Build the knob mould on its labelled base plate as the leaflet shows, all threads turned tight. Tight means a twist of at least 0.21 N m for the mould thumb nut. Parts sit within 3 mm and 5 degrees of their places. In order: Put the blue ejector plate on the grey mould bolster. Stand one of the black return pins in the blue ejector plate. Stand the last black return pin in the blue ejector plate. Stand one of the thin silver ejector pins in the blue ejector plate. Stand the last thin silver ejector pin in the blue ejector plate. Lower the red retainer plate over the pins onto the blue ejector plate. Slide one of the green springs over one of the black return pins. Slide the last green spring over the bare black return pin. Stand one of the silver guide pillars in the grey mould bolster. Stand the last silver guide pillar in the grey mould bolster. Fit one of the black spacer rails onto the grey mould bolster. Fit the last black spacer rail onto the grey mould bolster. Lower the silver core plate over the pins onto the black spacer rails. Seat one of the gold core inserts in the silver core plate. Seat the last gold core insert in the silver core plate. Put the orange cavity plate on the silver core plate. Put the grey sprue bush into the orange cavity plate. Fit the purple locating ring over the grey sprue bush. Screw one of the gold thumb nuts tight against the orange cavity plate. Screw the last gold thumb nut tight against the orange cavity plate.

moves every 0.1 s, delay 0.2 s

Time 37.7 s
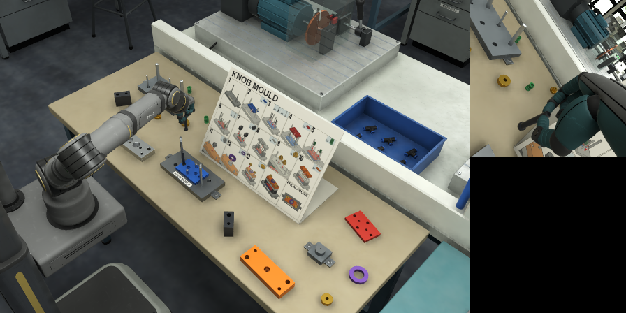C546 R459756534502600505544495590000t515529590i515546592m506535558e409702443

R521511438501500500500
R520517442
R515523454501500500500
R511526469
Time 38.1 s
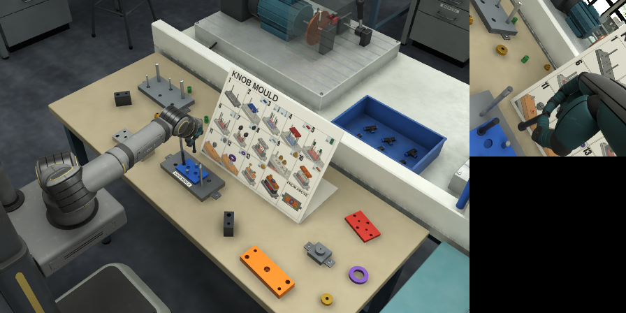C546 R467759509502600506543493590000t515529590i515546592m506535558e403715425

R506521485
R503514494
hold
hold
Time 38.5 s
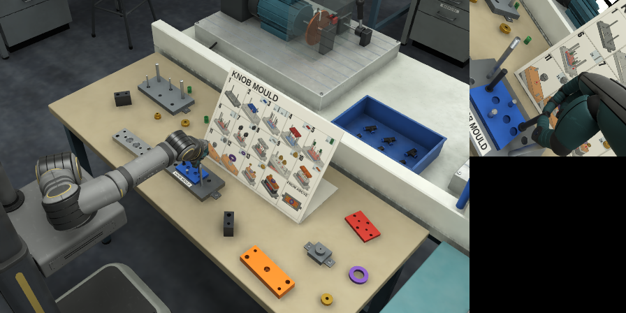C546 R470767500502600507543493590000t515529590i515546592m506535558e401720421

R500500501
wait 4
R500500502
hold
hold
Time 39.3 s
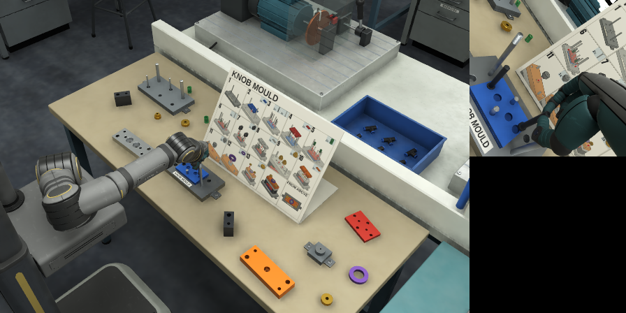C546 R470767500502600507544493590000t515529590i515546592m506535558e401720421

hold
R501503500
R501506500
R500507500
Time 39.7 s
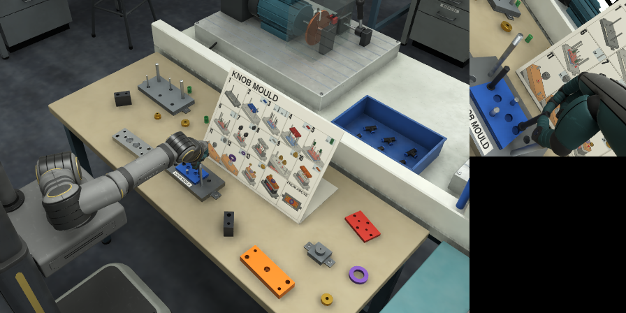C546 R470767501502600507544493590000t515529590i515546592m506535558e402720421

R500506500
R500505500
R501504501
R501504501
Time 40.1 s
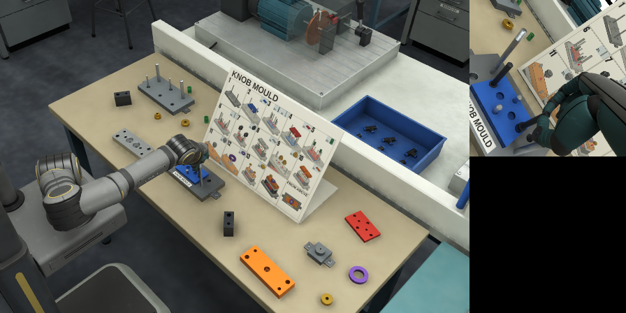C546 R470770500502600507544493590000t515529590i515546592m506535558e402720421

R501504501
hold
hold
hold
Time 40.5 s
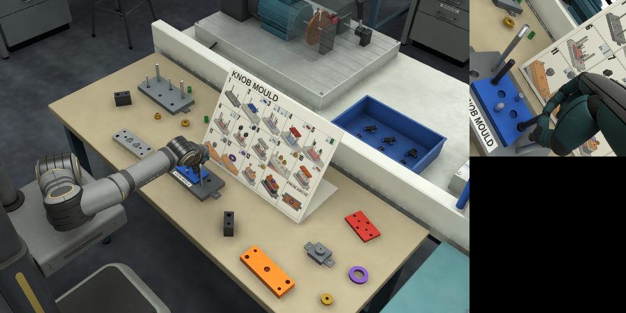C546 R470771501502600507544493590000t515529590i515546592m506535558e402721421

R500501501
R500501501499500500500
hold
hold
hold
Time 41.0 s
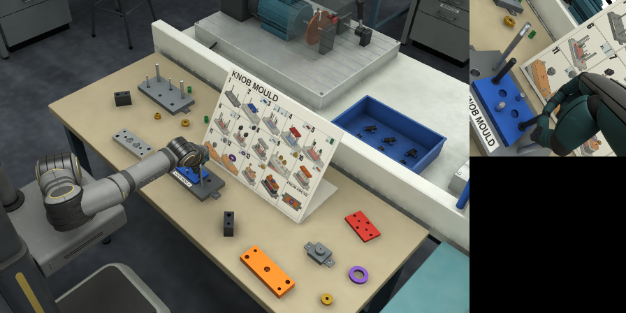C546 R470772501502600506544493590000t515529590i515546592m506535558e402720421

Rt500501499i500499499m500499500
Rt500501500i500499500m500500499
Rt500499500i500501500m500501500
Rt500498500i500502500m500501500
Rt500497500i500503500
Rt500497500i499503500
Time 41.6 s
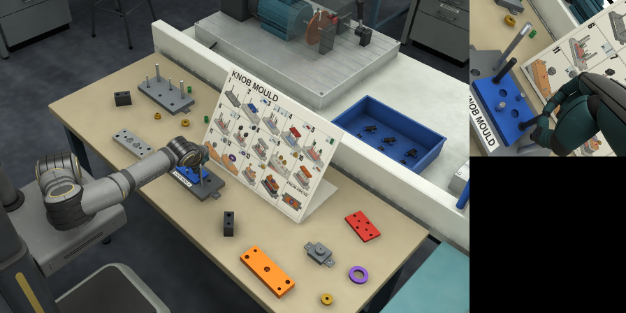C546 R470772501502600506544494590000t515528591i515547592m506535558e402720421

Rt500496500i499507500m500500502
Rt500498500m500501503
Ri500504499m500501504
hold
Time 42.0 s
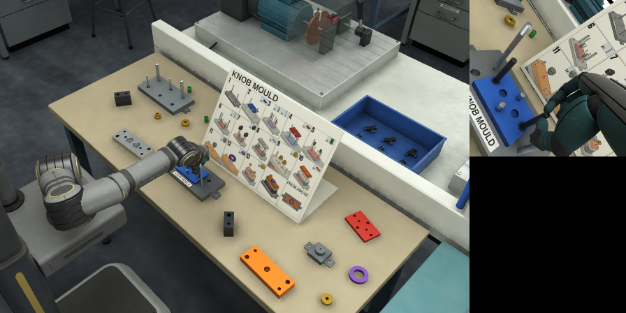C546 R470772501502600506544494590006t515525590i515552592m506535559e402720421

R500495500
R500486500e498500499
R499476506e500496502
R496471516
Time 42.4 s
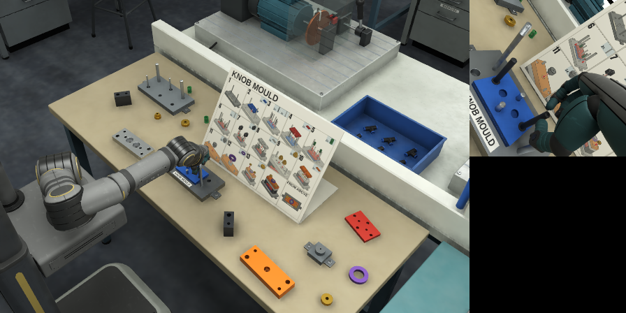C546 R470771501502600506544493590009t515524590i515554591m506536562e402720421

R492472530499500500500
R488477545
R484483556499500500500
R483489561
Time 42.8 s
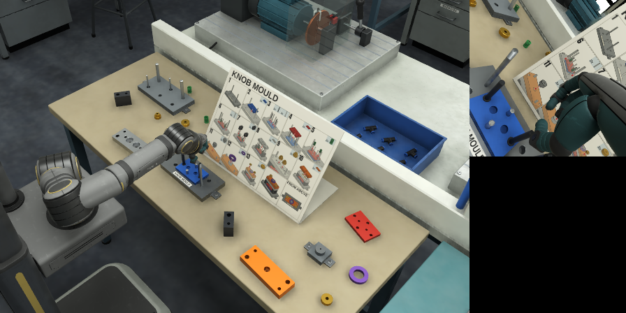C546 R468761507502600506544494590009t515524590i515554591m506536562e404714426

R482493562499500501500e516475538
R482496562e516477541
R482497562e514478544
R482499562500500500500e512479547
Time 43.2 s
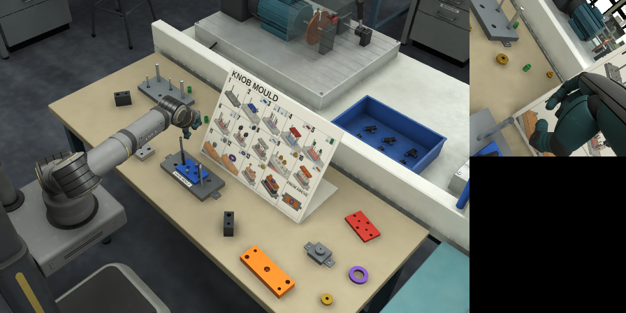C546 R462757529501600504544496590009t515524590i515554591m506536562e410704440

R482500562
R482502562500500500500
R482503562499500500500
R483503562
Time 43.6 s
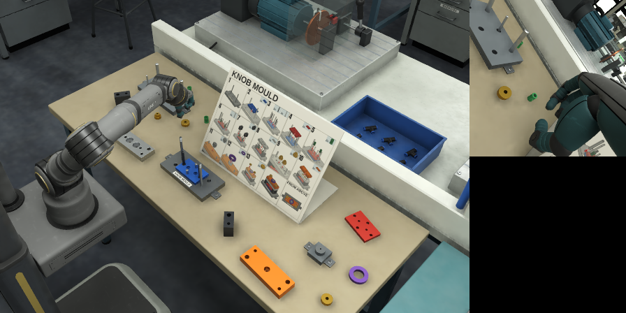C546 R456757549501600503544497590009t515524590i515554591m506536562e413699453

R483504561
R483505561500500500500
R483507561
R483509561
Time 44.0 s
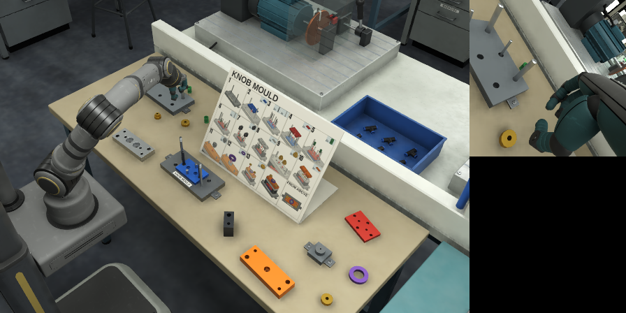C546 R449758571501600502544498590009t515524590i515554591m506536562e415696473

R483511561500500500500
R483513560499500500500e508531554
R485516554e507535549
R488519543e510539539
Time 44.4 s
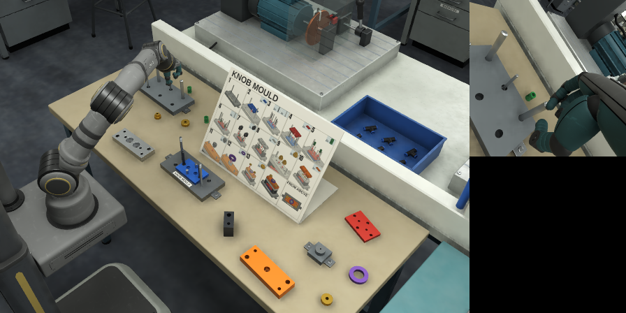C546 R442761596500600501543499590009t515524590i515554591m506536562e419704497

R494518528e512536525
R498514513e511525512
R501509503e506511503
R501504499500500500500
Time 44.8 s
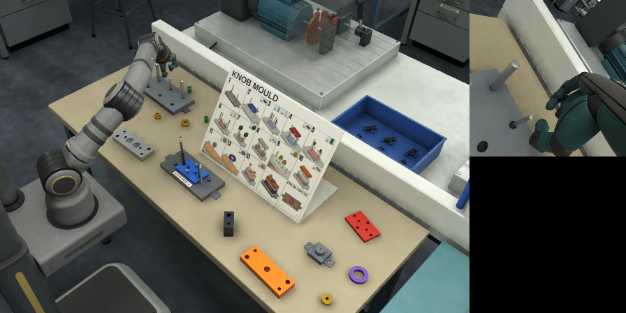C546 R437767611500600500543500590009t515524590i515554591m506536562e423717508

hold
hold
hold
hold
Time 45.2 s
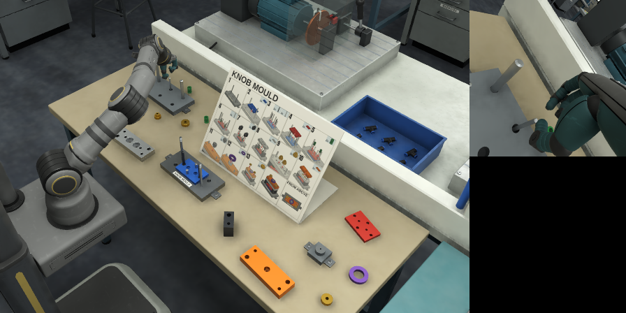C546 R437768611500600500544500590009t515524590i515554591m506536562e423718508

hold
R501500498
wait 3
R500503500
R500507499
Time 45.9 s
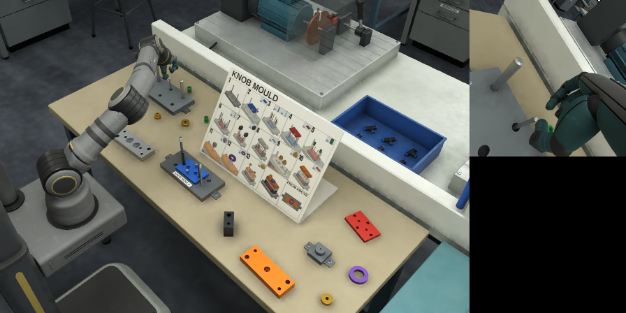C546 R438769611500600500543500590009t515524590i515554591m506536562e423718508

R500511499
R501512499
R501511499
R500509500
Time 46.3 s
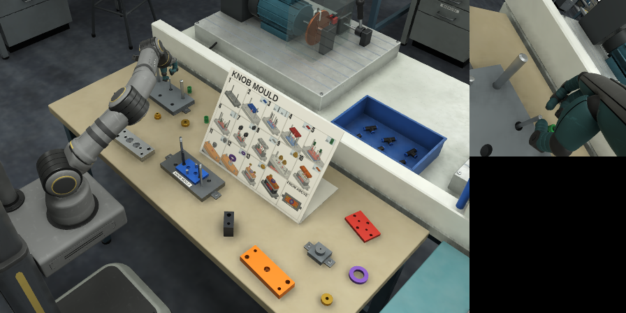C546 R438772611500600500544500590009t515524590i515554591m506536562e424718508

hold
R500502500
hold
hold
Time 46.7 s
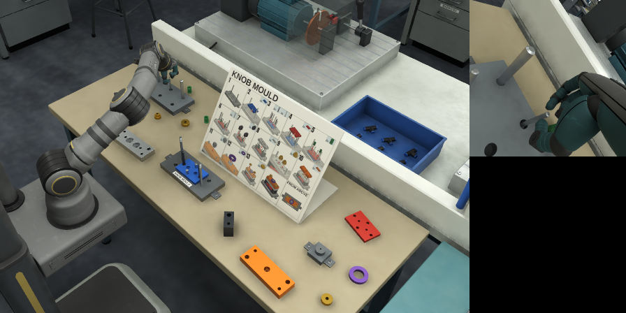C546 R437774611500600500543500590009t515524590i515554591m506536562e424719508

Rt500505500i500495500
hold
hold
Ri501495500
Ri501495500
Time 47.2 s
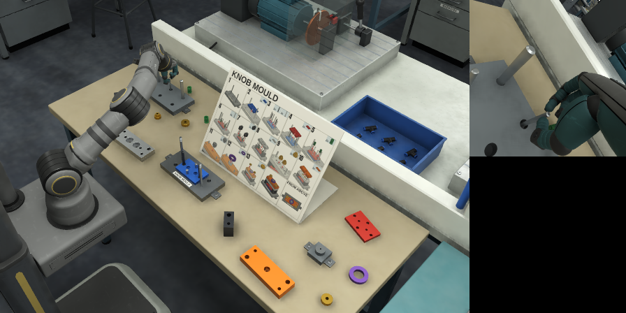C546 R438775611500600500544500590002t515528590i515550592m506536562e424719508

Rt500501500
Rt500503500i501495500
Rt500499500i500499500
Rt500501499i500498499m500500499
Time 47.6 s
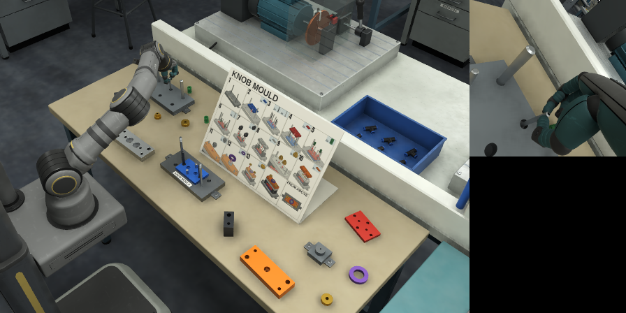C546 R438774611500600500544500590000t515529591i516546592m506536562e424719508

Rm500500498
Rt500504499i500497499m500500497
hold
Rm500500498
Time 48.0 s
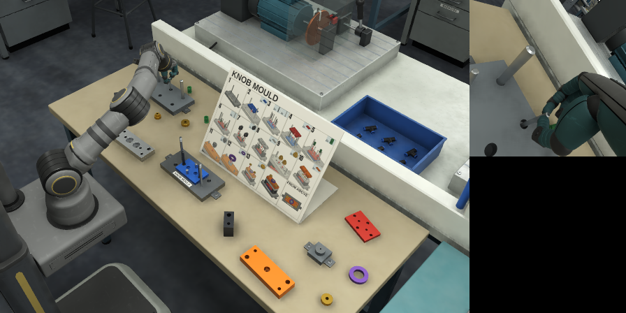C546 R438775611500600500544500590000t515530590i516545592m506536560e424719508

Rm500500498
hold
hold
Rm500499500
hold
hold
Rm500499500
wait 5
R501490499
R501480497
R504470487
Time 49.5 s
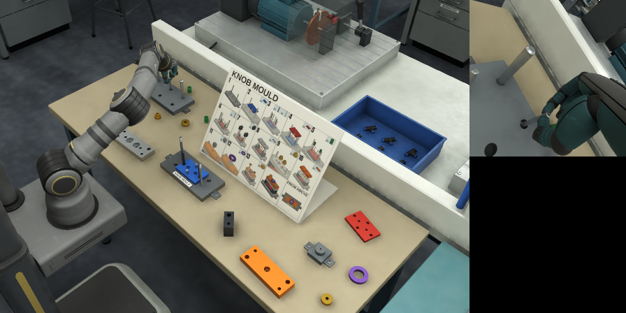C546 R437774611500600500544500590000t514530591i516545592m506535558e424719508

R507467475501500499500
R511469460
R513474450
R515480443500500500500
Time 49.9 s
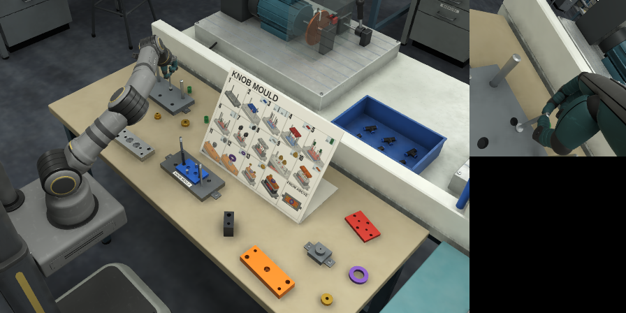C546 R439764606501600501544499590000t514530591i516545592m506535558e425712500

R516484441501500500500
R517487440
R517490439
R517492439500500500500
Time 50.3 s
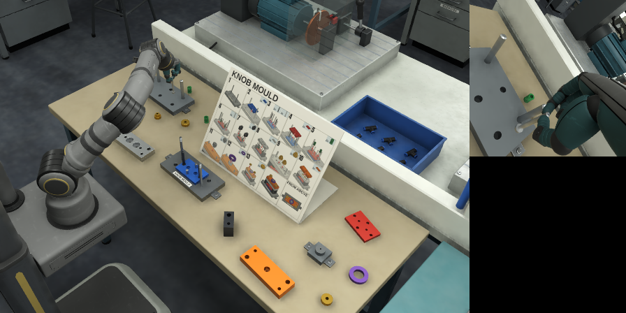C546 R444758588501600502544498590000t514530591i516545592m506535558e425706485

R516493439e494502443
R517494439500500500500e493508444
R517496439500500500500e492514445
R517498439
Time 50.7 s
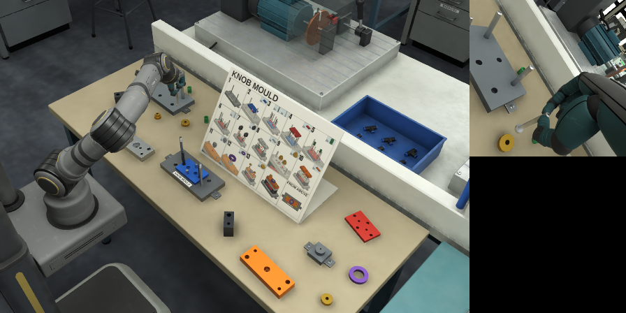C546 R450754564502600503544496590000t514530591i516545592m506535558e422704459

R517499439501499500500
R517500439
R517502439e483526454
R517504439500500500500e482528458
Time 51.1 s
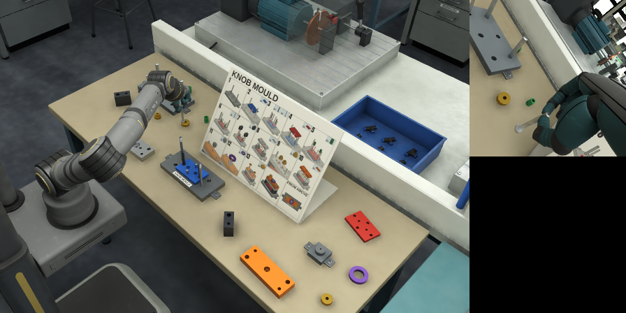C546 R456753542503600505543495590000t514530591i516545592m506535558e417711440

R517507440e481530461
R517512441500500500500e476524466
R515516445500500500500e473516473
R512521456501500500500e475508481
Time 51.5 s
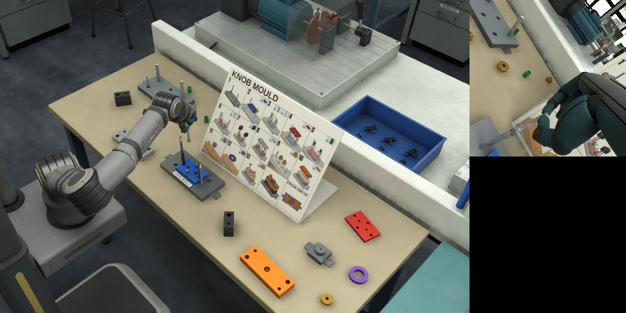C546 R462755520503600505543494590000t514530591i516545592m506535558e410721425

R508523470e481503489
R505520485
R502513495
R501506500
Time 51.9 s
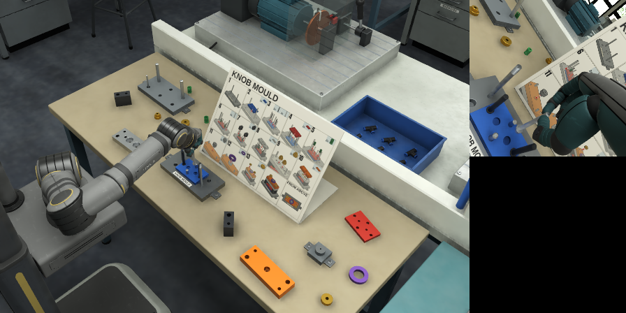C546 R466762505503600507543492590000t514530591i516545592m506535558e403723420

hold
hold
hold
hold
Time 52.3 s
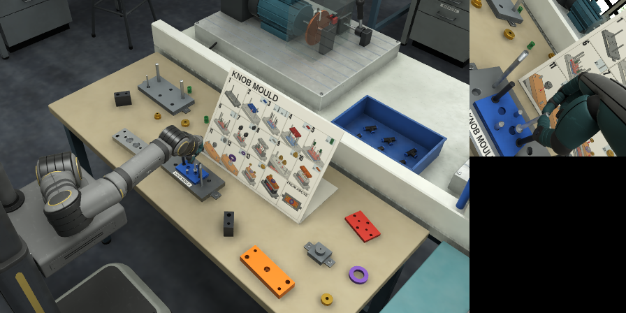C546 R466765504503600507543493590000t514530591i516545592m506535558e402723420

hold
R501500501
hold
hold
R500500501
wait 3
R500503501
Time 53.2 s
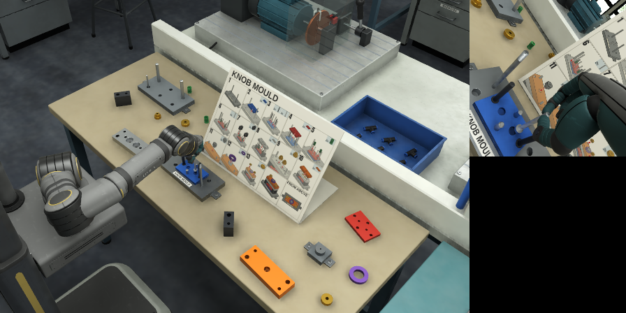C546 R466765504503600506543493590000t514530591i516545592m506535558e402723420

R500505501
R500507501
R500506501
R500505501
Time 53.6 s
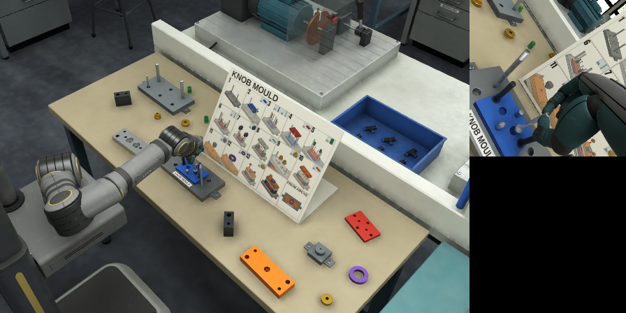C546 R466766504503600506543493590000t514530591i516545592m506535558e402723420

R500505501
R500504501
R500504501
hold
